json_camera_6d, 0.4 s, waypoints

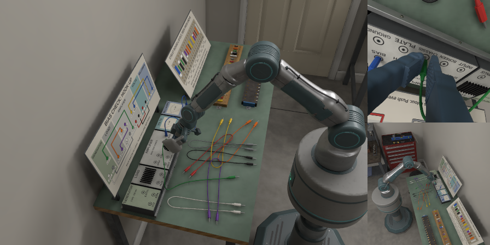R -52 113 1606, -36 63 69, -13 70 -71, 10. Base. Camera 1328, -5 -68 -73
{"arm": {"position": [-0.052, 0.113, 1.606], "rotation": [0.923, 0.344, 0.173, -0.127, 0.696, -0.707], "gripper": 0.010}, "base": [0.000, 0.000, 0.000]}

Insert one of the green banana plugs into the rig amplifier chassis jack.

{"arm": {"position": [-0.052, 0.125, 1.618], "rotation": [0.927, 0.338, 0.164, -0.128, 0.693, -0.709], "gripper": 0.000}, "base": [0.000, 0.001, 0.000]}
